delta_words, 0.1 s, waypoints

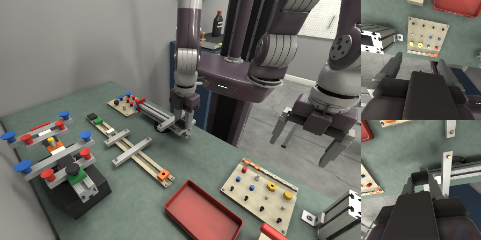R 19 374 476, -1 100 0, -76 -1 66, 39. L 287 283 267, 0 100 -1, -75 1 66, 94. Base. Camera 501, 2 61 79, 100 -3 0

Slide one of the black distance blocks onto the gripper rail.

R right 43 down 19 away 2 tipaway 0 close 39 L left 1 tipaway 0 B500500500
